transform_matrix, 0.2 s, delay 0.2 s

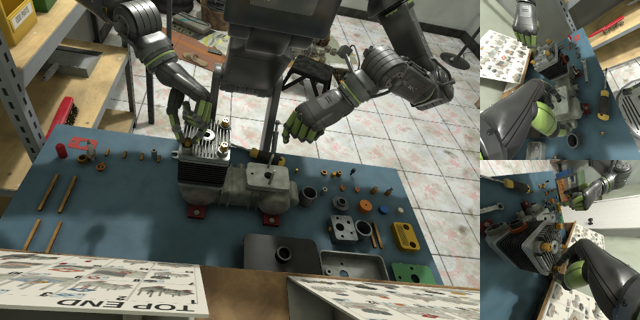R 462 -183 223, 64 2 -76, -4 100 -1, 2, tips 13 35 123, 16 62 124, 7 44 69, -10 41 61, -21 40 55. L 371 72 182, 0 0 -100, -31 95 0, 39, tips 15 -10 124, 15 -84 125, 7 -43 74, -10 -40 66, -21 -39 60. Base. Camera 892 -154 662, -66 13 -74, -1 98 18
right matrix: -0.764 -0.040 0.644 0.462 -0.035 0.999 0.020 -0.183 -0.644 -0.007 -0.765 0.223; gripper: 0.002; thumb: 0.013 0.035 0.123; index: 0.016 0.062 0.124; middle: 0.007 0.044 0.069; ring: -0.010 0.041 0.061; little: -0.021 0.040 0.055
left matrix: -0.950 -0.312 -0.005 0.371 -0.312 0.950 0.001 0.072 0.004 0.003 -1.000 0.182; gripper: 0.039; thumb: 0.015 -0.010 0.124; index: 0.015 -0.084 0.125; middle: 0.007 -0.043 0.074; ring: -0.010 -0.040 0.066; little: -0.021 -0.039 0.060
base: 0.000 0.000 0.000

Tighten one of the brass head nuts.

right matrix: -0.761 -0.048 0.647 0.462 -0.039 0.999 0.029 -0.182 -0.647 -0.003 -0.762 0.226; gripper: 0.005; thumb: 0.015 0.032 0.124; index: 0.015 0.064 0.125; middle: 0.007 0.043 0.069; ring: -0.010 0.041 0.062; little: -0.022 0.040 0.056
left matrix: -0.950 -0.312 -0.005 0.370 -0.312 0.950 0.000 0.073 0.005 0.001 -1.000 0.182; thumb: 0.015 -0.009 0.125; ring: -0.010 -0.040 0.065
